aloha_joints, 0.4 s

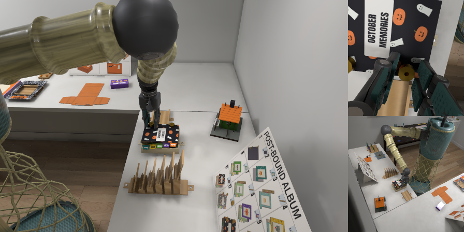R joints 113 47 37 115 90 51 -153, 635 -280 940, 0 0 -100, -56 83 0, 31. Torso joints 810. Base. Camera 178 -928 1603, 52 58 -63, 73 -68 -1
[1.966, 0.822, 0.641, 2.010, 1.567, 0.893, -2.679, 0.27, 0.810, 0.000, 0.000, 0.000]

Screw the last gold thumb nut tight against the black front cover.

[1.966, 0.821, 0.639, 2.009, 1.569, 0.890, -2.406, 0.17, 0.810, 0.000, 0.000, 0.000]
